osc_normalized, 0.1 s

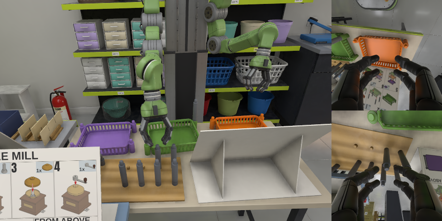R 643 -201 138, 34 5 -94, -15 99 0, 33, tips 18 -24 147, 18 25 147, -18 24 146, -18 -24 146. L 356 271 194, 29 -19 -94, 0 98 -19, 34, tips 18 25 147, 18 -25 147, -18 -25 147, -18 25 147. Base. Camera 1258 -190 613, -87 3 -50, 5 100 -3

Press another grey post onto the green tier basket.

[0.017, 0.001, -0.058, 0.000, 0.000, 0.000, 0.57, 0.000, -0.016, 0.006, 0.000, 0.023, 0.006, 0.000, 0.031, 0.006, 0.000, -0.030, 0.006, 0.000, 0.000, 0.000, 0.000, 0.000, 0.000, 0.45, 0.000, 0.000, 0.000, 0.000, 0.000, 0.000, 0.000, 0.000, 0.000, 0.000, 0.000, 0.000, 0.000, 0.000, 0.000]
